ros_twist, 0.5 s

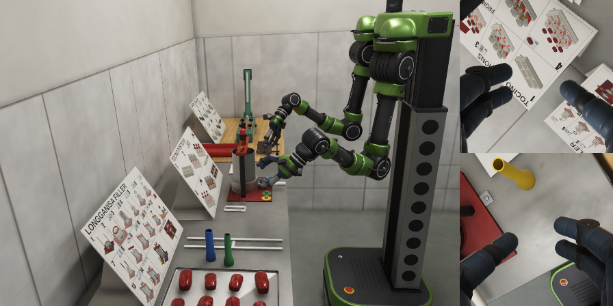R 535 -90 944, 33 1 -94, -48 -86 -18, 32, tips 0 -25 146, 12 24 147, -12 24 146. L 556 399 1008, 81 -42 -40, 9 77 -63, 42, tips 0 30 145, 12 -29 146, -12 -29 147. Base. Camera 499 1653 1567, 12 -93 -36, -99 -11 -5

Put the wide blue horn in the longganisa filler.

right_twist: {linear: {x: 0.035, y: -0.134, z: 0.040}, angular: {x: 0.12, y: 0.14, z: -0.20}}
right_gripper: {position: 0.032}
right_thumb: {thumb_x: 0.000, thumb_y: 0.000, thumb_z: 0.000}
right_index: {index_x: 0.000, index_y: 0.000, index_z: 0.000}
right_middle: {middle_x: 0.000, middle_y: 0.000, middle_z: 0.000}
left_twist: {linear: {x: 0.057, y: 0.065, z: -0.027}, angular: {x: -0.94, y: -0.40, z: 0.66}}
left_gripper: {position: 0.041}
left_thumb: {thumb_x: 0.000, thumb_y: 0.000, thumb_z: 0.000}
left_index: {index_x: 0.000, index_y: 0.000, index_z: 0.000}
left_middle: {middle_x: 0.000, middle_y: 0.000, middle_z: 0.000}
cmd_vel: {linear: {x: 0.000, y: 0.000}, angular: {z: 0.000}}
